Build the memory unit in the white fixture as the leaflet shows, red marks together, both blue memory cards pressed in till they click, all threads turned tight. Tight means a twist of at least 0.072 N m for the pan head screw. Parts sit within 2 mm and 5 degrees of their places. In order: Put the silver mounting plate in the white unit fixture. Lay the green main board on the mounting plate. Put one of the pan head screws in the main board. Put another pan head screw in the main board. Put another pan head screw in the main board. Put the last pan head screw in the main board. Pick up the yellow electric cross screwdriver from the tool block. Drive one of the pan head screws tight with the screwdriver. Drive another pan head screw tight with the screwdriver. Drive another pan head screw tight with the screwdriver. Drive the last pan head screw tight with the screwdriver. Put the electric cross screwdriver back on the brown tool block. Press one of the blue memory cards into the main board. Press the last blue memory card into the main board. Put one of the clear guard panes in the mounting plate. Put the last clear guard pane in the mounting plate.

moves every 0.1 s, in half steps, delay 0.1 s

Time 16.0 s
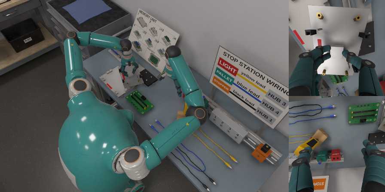C553 R523733444501600500439501580126t500425646i512574647m488574647e545705380 L460772506501600500594499533028t500522645i512477647m488477646e386697502

L414520512500458500500
L439540509501470502500
L466548507499484503500
L484542504
L496528501500498500500
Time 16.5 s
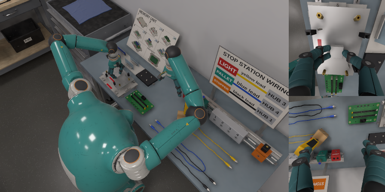C553 R523733444501600500439501580126t500425646i512574647m488574647e545705379 L440780510500600499578500562028t500522645i512477647m488477646e371695496

L500512500
L500502500
hold
hold
hold
L500500500
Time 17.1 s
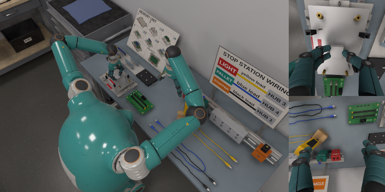C553 R523733444501600500439501580126t500425646i512574647m488574647e545705380 L439785510500600499578500563028t500522645i512477647m488477646e372696496

L502504499501500502500
L503508501500500504500
L503510501
L501508502
L500508500
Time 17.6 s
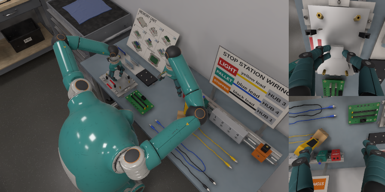C553 R523733444501600500439501580126t500425646i512574647m488574647e545705380 L440787510498600499578502563028t500522645i512477647m488477646e374697497

L500508500
L500510500
L500508500
L500506500t500472487i500526489m500526490
L500504500
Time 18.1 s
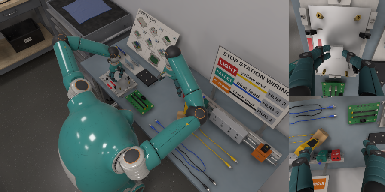C553 R523733444501600500439501580126t500425646i512574647m488574647e545705380 L440789510498600499578502563027t500521644i512477647m488477647e374698498

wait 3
Lt500476490i500521492m500520493
L500500500t500491497i500508498m500508498
Lt500501500i500499500m500499500
L500496500t500502500i500498500m500498500
L500480500t500503500i500497500m500497500
